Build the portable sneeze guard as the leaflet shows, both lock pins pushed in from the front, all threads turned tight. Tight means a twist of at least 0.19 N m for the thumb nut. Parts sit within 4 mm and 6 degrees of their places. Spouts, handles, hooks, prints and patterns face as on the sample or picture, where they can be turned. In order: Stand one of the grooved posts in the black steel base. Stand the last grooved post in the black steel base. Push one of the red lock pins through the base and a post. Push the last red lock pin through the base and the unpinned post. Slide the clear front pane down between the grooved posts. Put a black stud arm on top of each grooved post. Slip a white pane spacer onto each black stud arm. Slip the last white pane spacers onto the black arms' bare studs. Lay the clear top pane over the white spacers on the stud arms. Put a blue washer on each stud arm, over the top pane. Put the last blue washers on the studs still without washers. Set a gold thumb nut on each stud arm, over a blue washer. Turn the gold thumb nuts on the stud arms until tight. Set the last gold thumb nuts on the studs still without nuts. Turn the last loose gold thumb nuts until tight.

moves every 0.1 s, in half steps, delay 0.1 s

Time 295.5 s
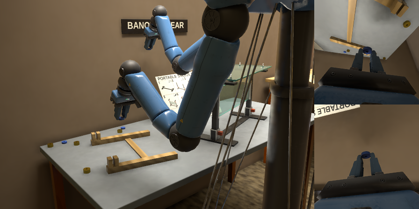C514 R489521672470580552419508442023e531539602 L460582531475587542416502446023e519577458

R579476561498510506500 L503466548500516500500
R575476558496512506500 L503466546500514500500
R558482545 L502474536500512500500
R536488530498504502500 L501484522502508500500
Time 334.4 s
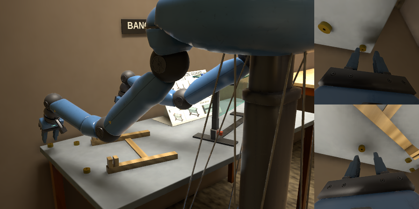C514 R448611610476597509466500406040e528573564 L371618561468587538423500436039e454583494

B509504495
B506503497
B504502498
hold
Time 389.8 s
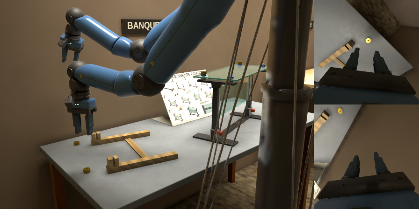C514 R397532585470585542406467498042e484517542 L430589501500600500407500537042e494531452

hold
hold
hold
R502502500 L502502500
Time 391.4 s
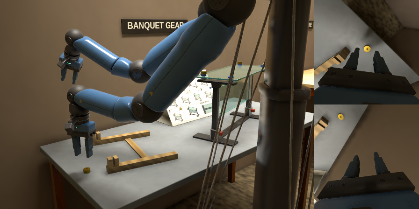C514 R394553583469585542406467497042e482539541 L428611499500600500407500536042e493552451

R502530500e498538500 L500532500e500542500
R502520499e496530501 L500520500e500536500
R500508498
L502500500
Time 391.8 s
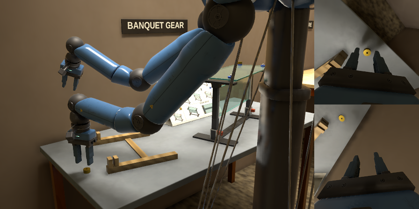C514 R394562583469586542406467498042e482547541 L428619499500600500407500536042e492561451

hold
L502502499
hold
R500504500500498500504 L500500500500500500504
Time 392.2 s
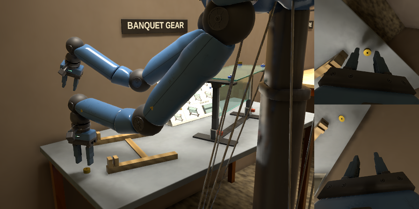C514 R394561583469585542406467497042e482547541 L428619499500600500407500536042e493561451

R500518498503494497500 L500500502
R503536497503490495500
R506560491506482491500 L501500504
R507578487507476487500 L501500506
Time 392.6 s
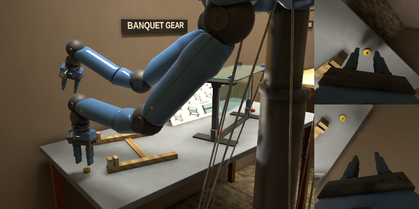C514 R394566582469586541405469493046e483549540 L428619499500600500407500536046e492561451

R508588485508474485500 L500500508500502500500
R507588487509472488500 L500500508
R507588487509472488500 L501500506
R510588486510472486500 L501500506
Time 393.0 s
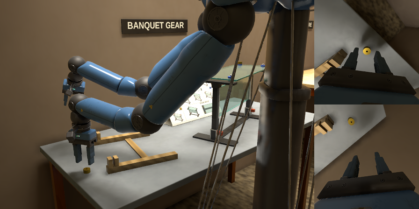C514 R396584580469586541406480473046e489556538 L428619501500600500407500537046e492560452

R510586486509472488500 L501500506
R510586486509472488500 L501500506
R512586486507472487500 L500500508500502500500
R512580486507474489500 L500500508
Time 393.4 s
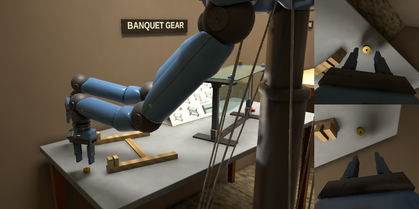C514 R398604577469586540413492452046e493561536 L428619502500600500407500536046e492559453

R509560490506480491500
R506538493503488495500 L500498502
R503516497502494499500 L500498502
hold
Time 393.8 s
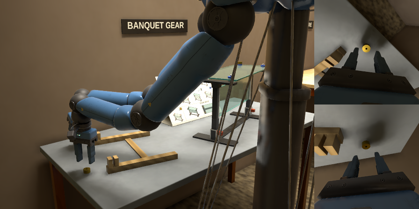C514 R400618574469587539421500439046e496563535 L428619504500600500407500537046e491559454

hold
hold
R498510501 L502512499
R495522503 L502524499
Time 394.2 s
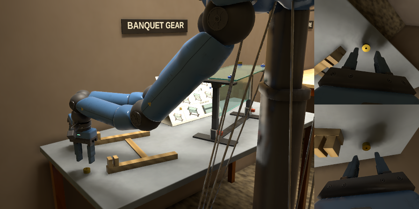C514 R400618574469586540421500438046e496563535 L428620504500600500407500537046e491558454

R495530503 L502534499
R493536504498500500500 L500536500
R495534505 L500534498
R495524503500500500460 L500526498498500500460
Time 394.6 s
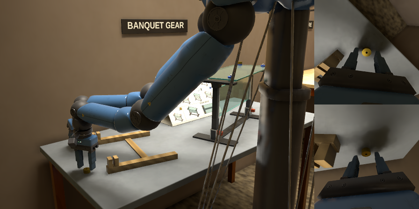C514 R399625575469587539421500438046e494561535 L428626503500600500407500537046e491558454

R498514501500500500460 L502516499498500500460
R500506500500500500460 L502506500500500502460
L502502500500500502463
R500498498500500500469 L500500500500500500500
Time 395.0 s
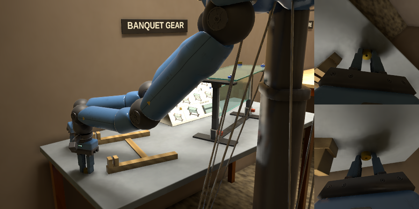C514 R398629576470587539421500438027e492559536 L429630503500600499407500537025e491558455

hold
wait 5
R500500500
hold
hold
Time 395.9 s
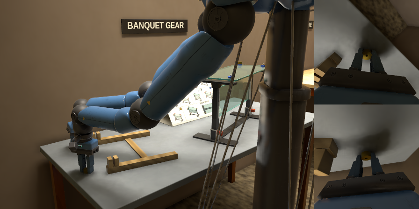C514 R398629575470587539421500438026e492559536 L429630503500600499407500537025e490558455

L498502500
hold
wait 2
R500486500 L500492498
R501468502 L500482500
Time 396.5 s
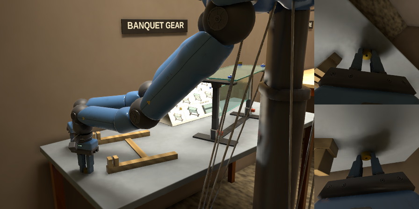C514 R398629575470587539421500438026e492559536 L428630503500600499407500537025e490557455

R509448513500496500500 L500468502
R518436527500492500500 L501454502502498500500
R531438549499486498500 L504448509502494500500
R544446566499478496500 L505448515500490500500
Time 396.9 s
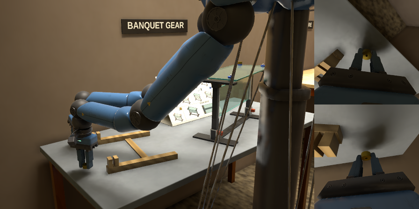C514 R400618578468587538423500436026e496562537 L428624504500600500407500537025e491559454

R548450573499476496500 L502448525500484500500
R550450574499476496500 L503448530498480500500
R552450574499474498500 L505448532499480498500
R552450574499474498500 L507448532500480498500
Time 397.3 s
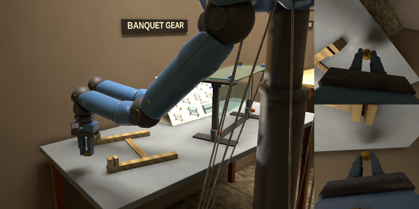C514 R410607594465588531436501423026e503566544 L429612508500600500403500526025e491556457

R553448572499474498500 L507448530500478500500
R553446570499474498500 L507448530500478500500
R555448569499476498500 L507448530500478500500
R558450567500474498500 L507446530500478500500
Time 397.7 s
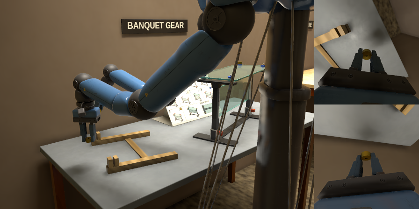C514 R422596610460589522453501412026e508566553 L430601515500600500400500510025e489551462

R563450564500474498500 L505446532500478500500
R566448561500474500500 L507448530500480500500
R568448558500474500500 L509448531500480500500
R571450554500474500500 L507446530500478500500
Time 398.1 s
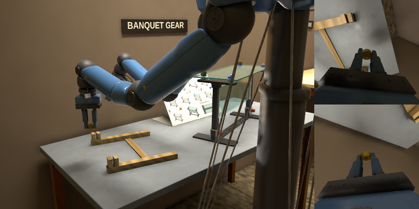C514 R435584624457589514471501404026e512563564 L432590523500600500400500493025e488546468

R574450553500474500500 L508446529500478500500
R577450549500474500500 L509448529500478500500
R577450547500474500500 L508448529500480500500
R572452544500474500500 L508450527502480500500
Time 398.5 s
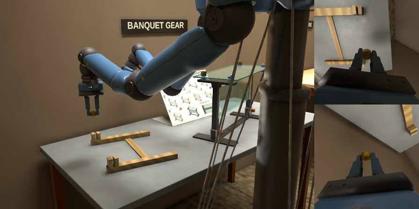C514 R451573636455589505491501400026e517559575 L433578529500600500403500476025e487539473

R556462532500480500500 L507460520502484500500
R538476521500488500500 L505474514500490500500
R518488511 L501486506
hold
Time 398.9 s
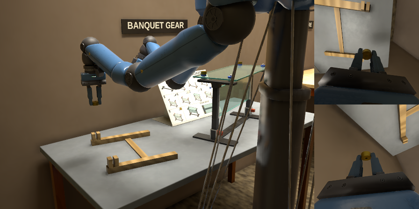C514 R464565643455589498506501400026e522553583 L435569534500600500406500465025e486533477

hold
hold
hold
hold
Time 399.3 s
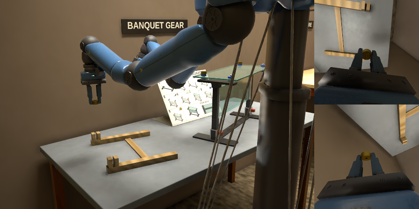C514 R465565644455589498507501400026e522553584 L435569534500600500406500465025e486532477

R502496500 L500496498
R500486500e502488500 L500486498e500488500
R500470498e500472500 L500472500e500472500
R500456498e500460500 L500458500e500462500
R502448499e499456504 L502448499e500458502
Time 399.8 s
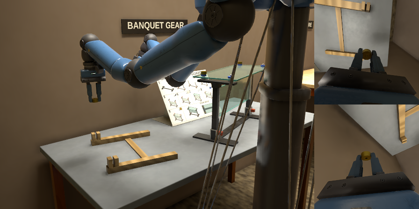C514 R464562644455589498507501400026e522550584 L435566534500600500406500465025e486529477

R502452499e500458502 L502450499e500460500
R500460500e500460500 L500460500e500460500
R500462500e500462498 L500464500e500462500
R500462500e500462500 L500460500e500462500
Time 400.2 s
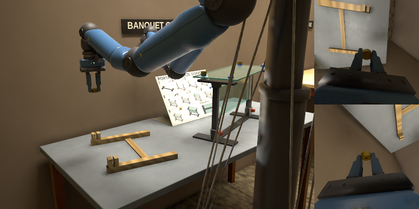C514 R465551644455589498506501400026e522541584 L435555534500600500406500465025e486520477

R500462498e500462500 L500460500e500464500
R500462498e500464498 L500462498e500464500
R500462498e502462499 L500464498e500464500
R502460500e502460500 L500462500e500462500
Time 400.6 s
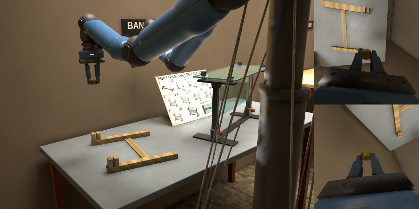C514 R465544644455589498507501400026e522532584 L435548534500600500406500465025e486512477

R502462500e502462500 L500462500e502462500
R500470500e503466497 L502470500e502466499
Re503478495 L502484499e502478499
R500496498
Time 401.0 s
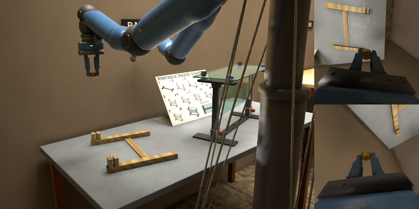C514 R465535644455589498506501400026e522524584 L435539534500600500406500465025e486503477

hold
hold
hold
L500498500
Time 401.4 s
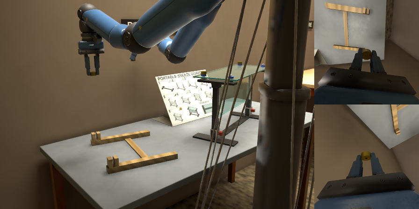C514 R465535644455589498506501400026e522523583 L435539534500600500406500465025e486503477

B497500498
B490499494
B481497488
B471495482
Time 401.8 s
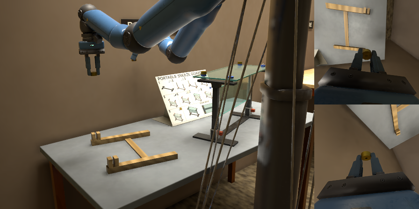C514 R467535644455589498506501400026e525523584 L436540535501600500406501465025e488503477

B462494476
B454494471
B449493467
B444492464
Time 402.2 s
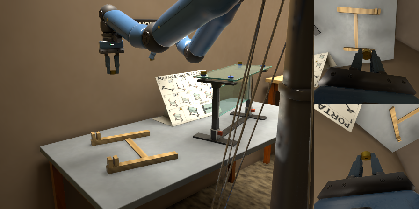C514 R491535650455589501500501400026e549523587 L454540543501600500404501471025e505502483

B439492461
B436493459
R504496498 B434492458
B433492457
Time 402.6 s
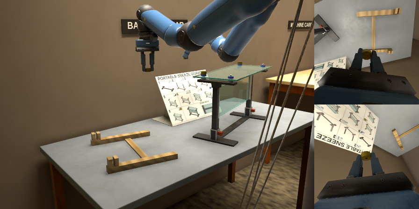C514 R545535658455589506487501401026e590523588 L495539557500600500401500484025e534502490

B433492457
B436492458
B440492461
B444493464
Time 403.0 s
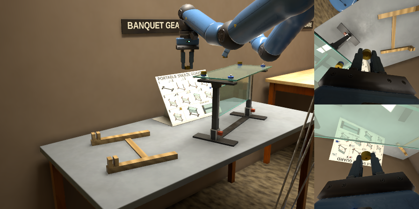C514 R601535659456589512474501403026e636523583 L538539565500600500400500497025e567502494

B449493467
B456494471
B463495476
B471496482
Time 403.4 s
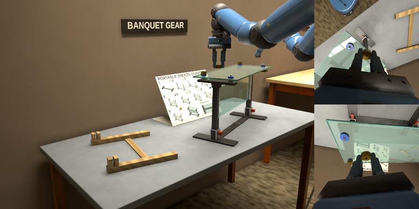C514 R644535654458589517464501407026e670523576 L571539567500600500400500507025e593503494

B480496487
B489498493
hold
hold
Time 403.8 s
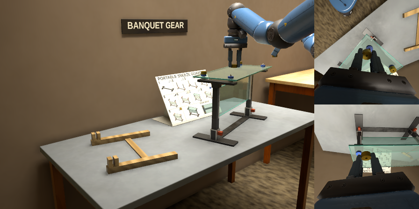C514 R662535651458589519460501408026e685523571 L585539567500600500401500511025e604503493

hold
hold
hold
hold
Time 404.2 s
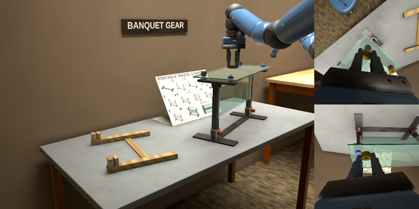C514 R660535651459589518460501408026e684523571 L583539567501600500401501511025e603503493

R498500507500496502500 B500500500
R488504517500490502500 L498498500
R479510532499480502500 L495500503
R473514542499474504500 L493500504
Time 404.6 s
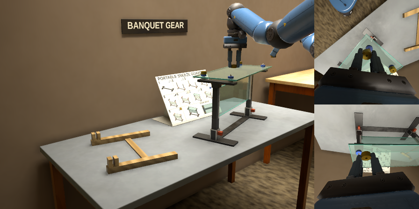C514 R660535653457589517464500407026e684521573 L585539567500600500401500511025e603502493

R475512543501474506500 L497498503
R479512540503476505500 L500496502
R482508529503482503500 L500496502
R488504517502488501500
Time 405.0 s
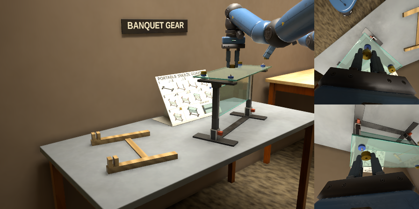C514 R654539662451587508483499402026e683511581 L583539568500600500401500511025e603501493

R494500508502494501500
hold
L500498500
hold
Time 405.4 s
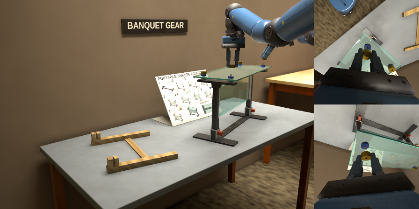C514 R653539665450586506488500401026e683507583 L583539568500600500401500511025e603501494

R500500500
R498504499 L500504498
R498508499500498500500 L498508499
R498510499 L498510499
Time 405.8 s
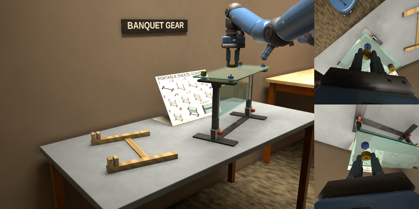C514 R652540665450586506488500401026e683507583 L583539569500600500401500511025e603501494

R498508500 L500510500500500502500
R498508500 L500510500
R498508500 L500510500
R500510498 L498510499
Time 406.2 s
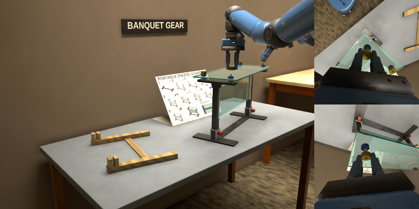C514 R652542665450586506489500401026e682507583 L583542569499600500401499511025e603502493

R500510498 L498508499
R500510500 L498506499
R500510500 L500506500
R500510498 L500506500
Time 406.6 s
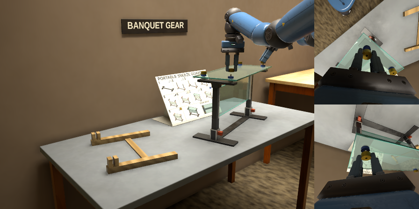C514 R652545665450586506489500401026e682508583 L582544569499600500401499511025e603502493

R501508498 L500506500
L500508498
L500510498
R500502500 L500510498
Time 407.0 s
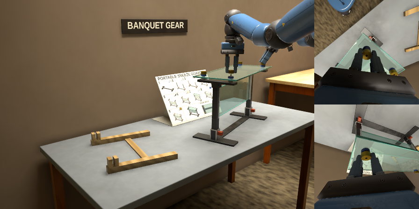C514 R652546665450586506489500401026e682508582 L582545569499600500401499511025e603502493

L500510500
L502508500
L500506500
hold
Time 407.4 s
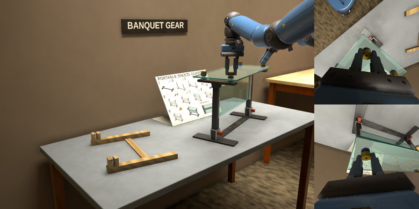C514 R652546665450586506489500401026e682508582 L582548569500600500401500511025e603503492

R500502500500500498500 L500500500
hold
hold
R500502500500500498510 L500500500500514500500
L500500500500532500500
